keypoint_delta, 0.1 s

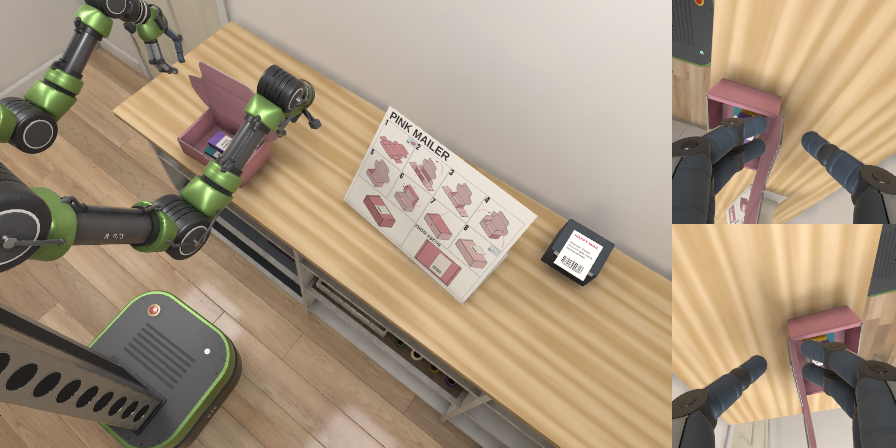R -122 917 773, -27 95 19, -68 -5 -73, 29, tips 0 -24 146, 12 23 147, -12 23 147. L -439 918 984, 28 94 -18, 38 7 92, 30, tips 0 24 146, 12 -23 146, -12 -23 147. Base. Camera 1117, 0 88 47, 100 0 0

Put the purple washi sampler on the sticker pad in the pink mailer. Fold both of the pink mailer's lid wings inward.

R481521508495500491506500509t500504499i500497500m500496499 L520520490495499489503500509t500495499i500503499m500504499 B500500500
